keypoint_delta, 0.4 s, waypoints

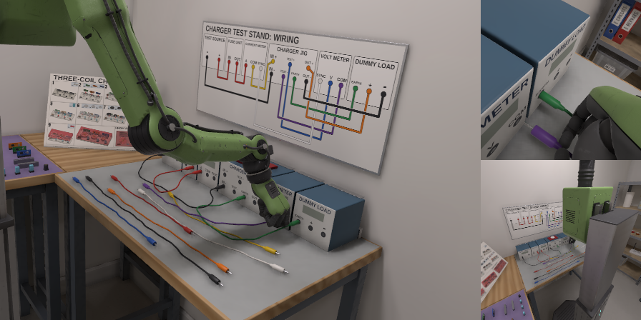R 135 505 1029, -6 94 32, 75 26 -61, 0, tips 17 40 106, 19 56 108, 7 45 64, -10 42 57. Base. Camera 536, 3 31 95, 99 -11 0

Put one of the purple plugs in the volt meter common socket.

R502500505496499503503502498t500503499i500497499m500500500r500500500 B500500500
